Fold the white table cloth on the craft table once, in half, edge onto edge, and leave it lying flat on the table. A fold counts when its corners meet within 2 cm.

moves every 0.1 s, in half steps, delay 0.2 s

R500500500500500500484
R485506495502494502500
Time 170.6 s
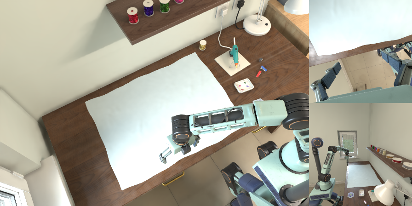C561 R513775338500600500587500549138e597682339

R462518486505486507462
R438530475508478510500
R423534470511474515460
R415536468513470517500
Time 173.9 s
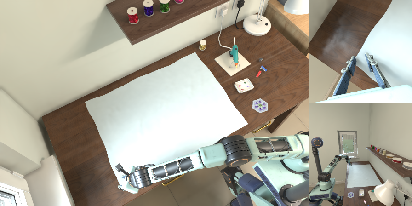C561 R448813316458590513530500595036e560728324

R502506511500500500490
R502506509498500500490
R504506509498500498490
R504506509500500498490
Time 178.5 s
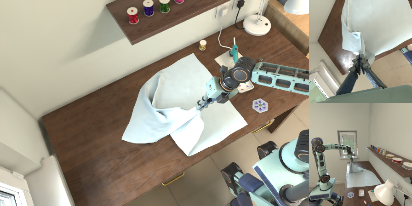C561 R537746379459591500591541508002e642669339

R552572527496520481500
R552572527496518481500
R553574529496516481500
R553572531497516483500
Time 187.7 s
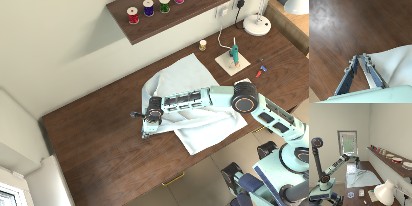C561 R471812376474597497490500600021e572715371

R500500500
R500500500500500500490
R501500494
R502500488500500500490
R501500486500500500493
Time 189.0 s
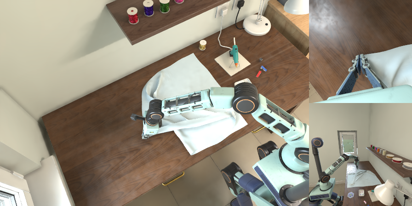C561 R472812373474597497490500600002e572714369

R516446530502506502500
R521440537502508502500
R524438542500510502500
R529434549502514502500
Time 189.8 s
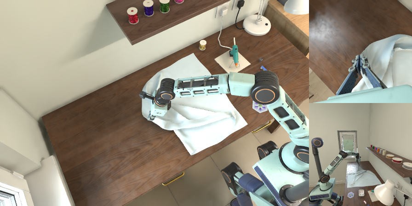C561 R482786389469595503505498600002e585699371

R540454574503520505500
R543458576503520505500
R543462578503520505500
R543472580503520505500
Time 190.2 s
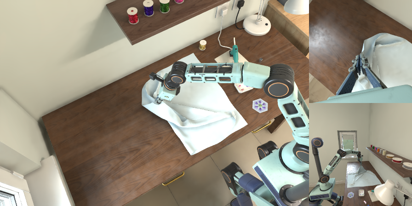C561 R491775405467594509519497598002e595692373

R544484583503522507500
R546492585503522507500
R546498585503522507500
R543506587503522507500
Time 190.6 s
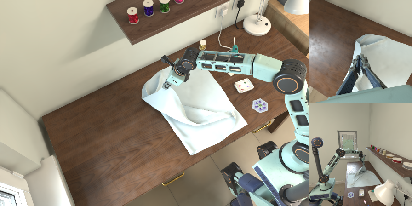C561 R501770423464592517534497594002e603688374

R543508587503522507500
R543512587503522507500
R541518586503524507500
R540528584505524507500
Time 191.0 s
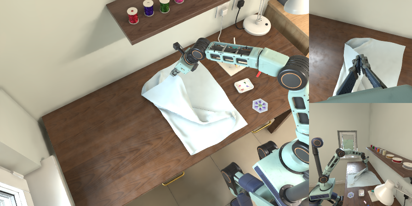C561 R511771442463590524549497587002e608687377

R540536582505522505500
R539542579503520505500
R535544577503518507500
R535548577503516507500
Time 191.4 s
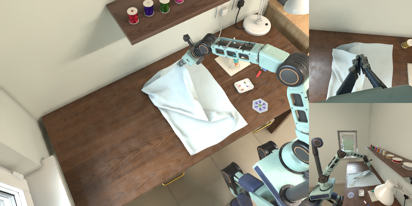C561 R520777460464587532563498577002e609689382

R536550575503514505500
R534552574502512502500
R532554572502510502500
R528552563502506502500
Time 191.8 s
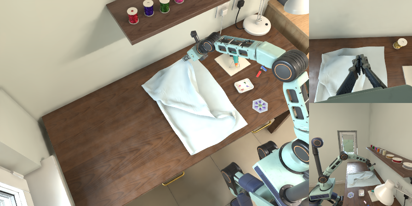C561 R528788477464586538572499569002e609694390

R525548556
R520544551
R520544549
R518538541
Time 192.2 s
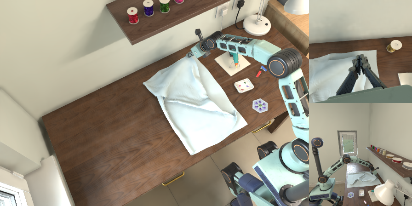C561 R534799490465585539574500567002e609703399

R514530531
R507516518502502500500
hold
R500498498
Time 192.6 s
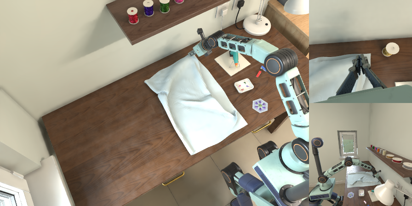C561 R538807498465585539574500567002e610711406

hold
hold
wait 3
R498506508
R499512516
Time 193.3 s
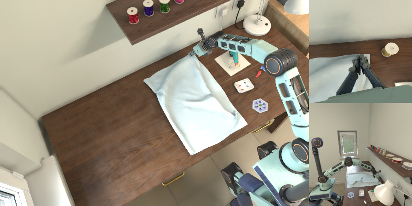C561 R538807498465585540575500566002e610711406

R500518518
R501518515
R500518510
R498516508
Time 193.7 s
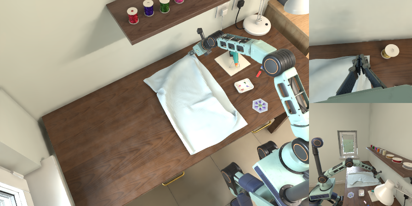C561 R538809501465585540575500566002e610714408

R499510506
hold
hold
hold
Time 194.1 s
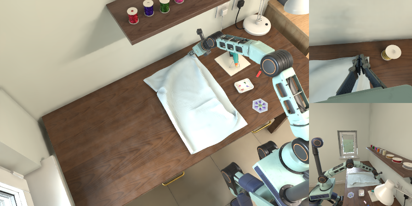C561 R538812503465585540575500566002e609717410

R504500503500500500510
R507500506500500500520
R509500508
R512502511498500502514
R516502513
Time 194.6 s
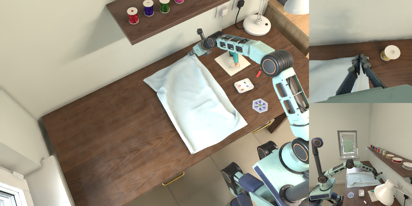C561 R538812503465585540575499566010e610718410

R519502516500500500500
R514500513
R512502513
hold
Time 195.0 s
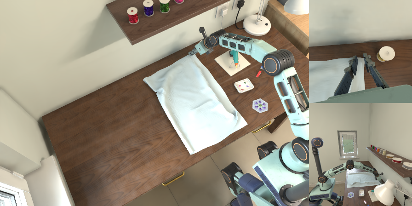C561 R542813506465585539575500566024e612719412

R502500500
hold
hold
hold
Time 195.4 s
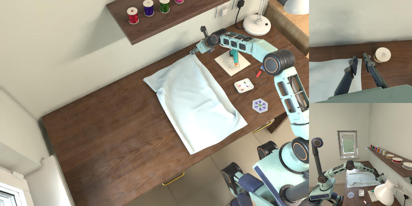C561 R543813508465585539575500566024e613720413

hold
R500478498
R502454492500500500503
R504438478498502500500
R508440463496504497504
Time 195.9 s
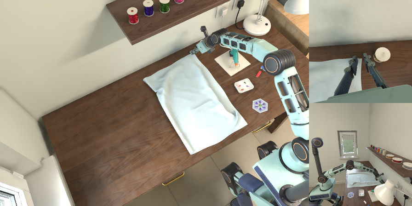C561 R543811508465585539575500566024e613719412

R513448439493510496500
R519456420487516495503
R525464409485520493500
R528474406483520492503
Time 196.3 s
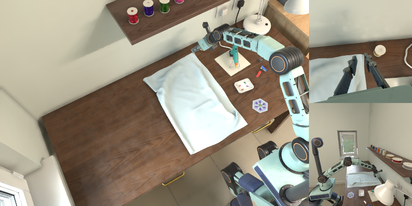C561 R545799499467586538577501563028e614707405

R532480406483520492500
R537484410483518492503
R539488410483518492500
R541490408483518492503
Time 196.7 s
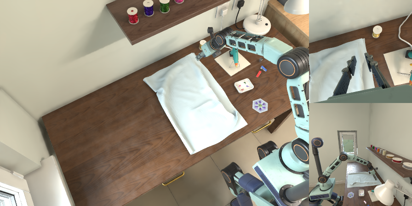C561 R551792479476591533586504551034e614693391

R542492407483520492500
R541494408485520493500
R541498408483518492500
R541500408483518492500
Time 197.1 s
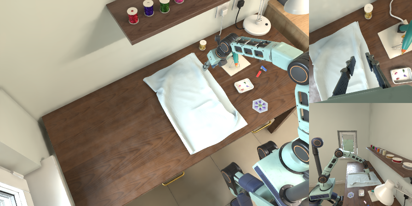C561 R559790459484595525592505538041e617683379

R538504408483520492500
R536508407481522492503
R537514410481520492500
R539516412483518492500
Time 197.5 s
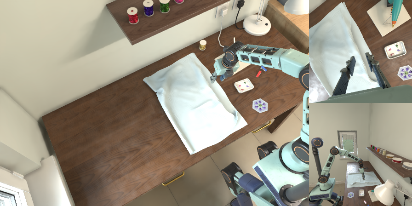C561 R568790439491598516597505524041e621677368

R540518414487516493500
R544522417489514496500
R545528430491510496500
R545532442493506496500
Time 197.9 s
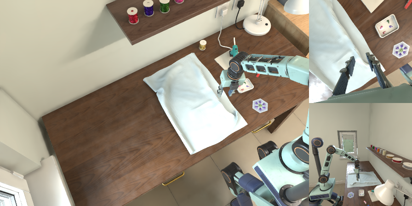C561 R576793419498600506600502509044e625674360

R538532455495504497500
R529526467
R516514483
R505504495
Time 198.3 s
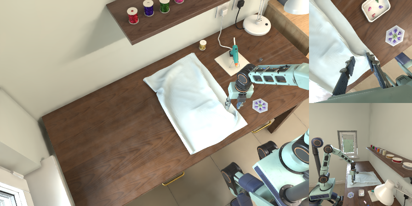C561 R585799406500600501600500503044e629672356

hold
hold
R514502501500506500495
R528506502500512500488
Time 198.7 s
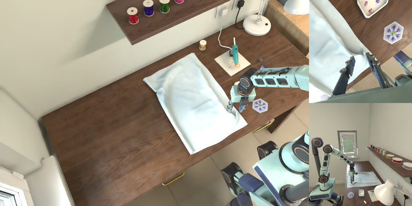C561 R587802403500600500600500503044e629672355

R531514500500512500500
R522524501500510500492
R512532500
R504536499
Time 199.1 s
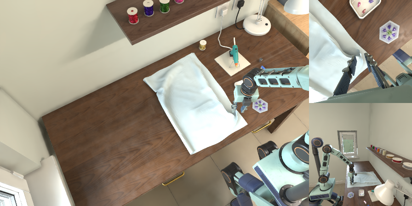C561 R591803404500600500600500497032e630672355

R500536498
R500532500
R500518500
hold
